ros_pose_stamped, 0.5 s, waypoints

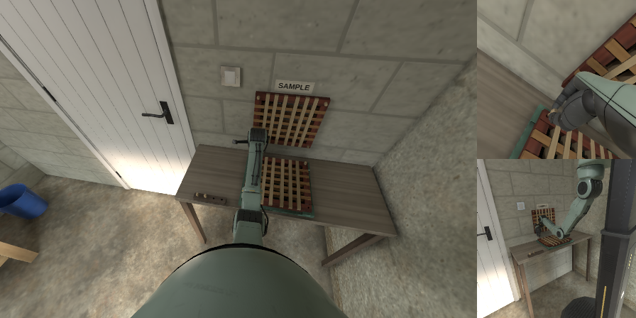R 784 -63 79, 2 0 -100, 99 -15 2, 0, tips 19 43 148, 22 70 150, 8 54 76, -14 52 68. Base. Head 1 49. Camera 108 2 796, 65 1 -76, 2 -100 0
pose: {position: {x: 0.7840, y: -0.0633, z: 0.0789}, orientation: {x: 0.759, y: 0.651, z: 0.009, w: 0.007}}
gripper: {position: 0.0000}
thumb: {thumb_x: 0.0190, thumb_y: 0.0432, thumb_z: 0.1479}
index: {index_x: 0.0216, index_y: 0.0697, index_z: 0.1496}
middle: {middle_x: 0.0083, middle_y: 0.0544, middle_z: 0.0757}
ring: {ring_x: -0.0139, ring_y: 0.0516, ring_z: 0.0676}
base: {forward: 0.0000, left: 0.0000, turn_left: 0.000}
head: {pan: 0.022, tilt: 0.856}

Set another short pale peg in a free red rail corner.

pose: {position: {x: 0.7833, y: -0.0626, z: 0.0697}, orientation: {x: 0.759, y: 0.651, z: 0.016, w: 0.019}}
gripper: {position: 0.0002}
thumb: {thumb_x: 0.0202, thumb_y: 0.0541, thumb_z: 0.1448}
index: {index_x: 0.0235, index_y: 0.0579, index_z: 0.1457}
middle: {middle_x: 0.0082, middle_y: 0.0535, middle_z: 0.0762}
ring: {ring_x: -0.0138, ring_y: 0.0508, ring_z: 0.0681}
head: {pan: 0.022, tilt: 0.859}
